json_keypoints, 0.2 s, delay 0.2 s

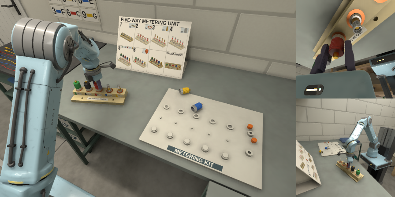R 575 193 77, 1 0 -100, -35 -94 -1, 37. Base. Camera 118 -313 599, 63 33 -70, 42 -91 -5
{"arm": {"points": [573.5, 192.6, 197.2, 585.2, 219.5, 77.4, 565.1, 166.3, 77.1]}, "base": [0.0, 0.0, 0.000]}

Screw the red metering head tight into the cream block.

{"arm": {"points": [579.2, 193.0, 197.3, 583.1, 221.9, 77.5, 578.6, 165.2, 77.2]}, "base": [0.0, 0.1, 0.000]}
